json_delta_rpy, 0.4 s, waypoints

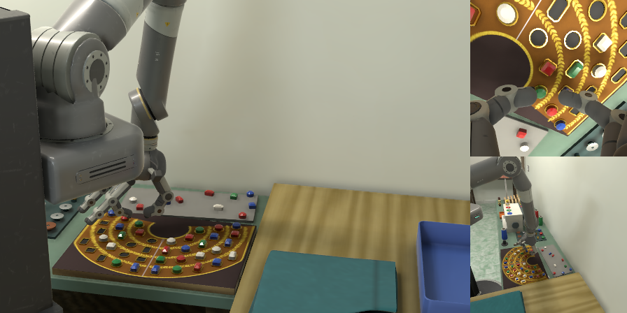R 401 286 58, -12 4 -99, -94 32 12, 27, tips 0 -27 159, 30 122 159, 0 23 160, -30 125 157. Base. Camera -590 -1088 892, 64 67 -37, 73 -68 2

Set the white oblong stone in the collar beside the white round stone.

{"arm": {"position": {"x": 157.4, "y": -16.6, "z": 3.7}, "rotation": {"roll": -0.2, "pitch": -1.0, "yaw": -25.3}, "grip": 0.16, "thumb": {"thumb_x": 0.0, "thumb_y": 2.0, "thumb_z": -1.0}, "index": {"index_x": 0.0, "index_y": 3.0, "index_z": -3.0}, "middle": {"middle_x": 0.0, "middle_y": 0.5, "middle_z": -0.1}, "ring": {"ring_x": 0.0, "ring_y": 0.1, "ring_z": -0.1}}, "base": {"forward": -0.2, "left": 0.0, "turn_left": 0.0}}
